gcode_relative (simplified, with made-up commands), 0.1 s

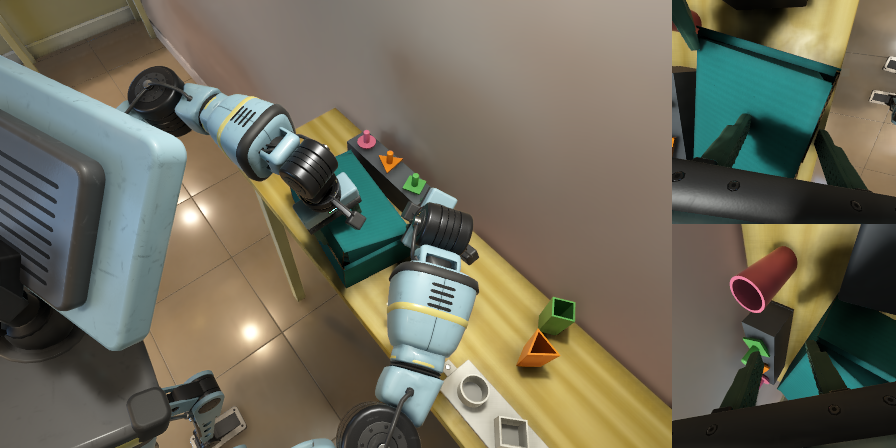R 708 -10 113, 32 57 -76, -77 -31 -56, 48. L 562 53 117, 21 0 -98, -98 3 -21, 72. Base. Camera 356 -354 814, 24 50 -83, 85 -52 -7

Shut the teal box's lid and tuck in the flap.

T1 G91 G1 X-11.6 Y-7.8 Z3.5 A-0.5 B-2.1 C-2.2 S49.6
T2 G91 G1 X-0.1 Y-0.6 Z-4.8 A-0.3 B2.5 C0.1 S72.2
